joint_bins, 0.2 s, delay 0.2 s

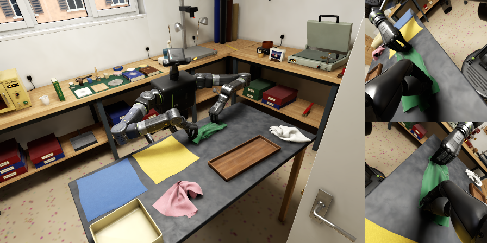R joints 86 58 -68 124 105 -68 -26, 376 -129 16, 0 0 -100, 1 100 0, 0, tips 13 47 124, 23 54 127, 1 53 126, -13 47 121, -28 49 109. L joints 94 57 -78 131 103 -62 -18, 344 99 16, 0 0 -100, 0 100 0, 0, tips 15 -46 124, 23 -50 126, 6 -47 125, -12 -47 122, -28 -49 109. Torso joints 175. Base. Camera 1252 -754 823, -70 46 -54, 59 80 -8

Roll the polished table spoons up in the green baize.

129 127 128 128 128 127 129 0 128 128 128 128 128 128 128 128 128 128 128 128 128 128 128 129 128 129 128 130 127 128 0 128 128 128 128 128 128 128 128 128 128 128 128 128 128 128 128 128 128 128
